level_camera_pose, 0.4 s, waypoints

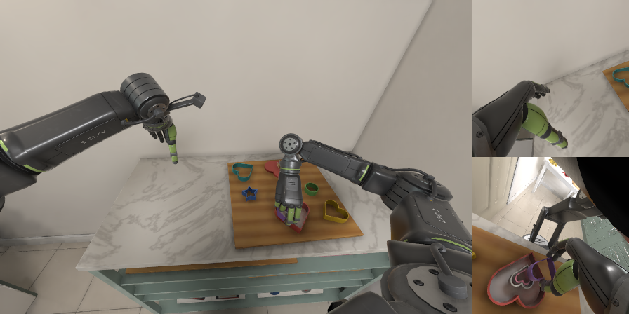R 174 496 324, 0 100 0, -11 0 -99, 48, tips 15 15 124, 24 79 125, 6 78 125, -10 43 56, -22 41 51. L -194 310 424, 0 100 0, 37 0 -93, 96, tips 15 12 123, 21 -106 124, 4 -106 125, -13 -107 122, -28 -104 102. Base. Camera 583, 0 63 78, 100 0 0
R544624331500600500489500401048t500500500i500500500m500500500r500500500l500500500 L451578356500600500537500407096t500500500i500500500m500500500r500500500l500500500 B500500500

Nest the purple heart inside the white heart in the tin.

R552626334501600500510500401033t501511499i500494500m500495499l501500500
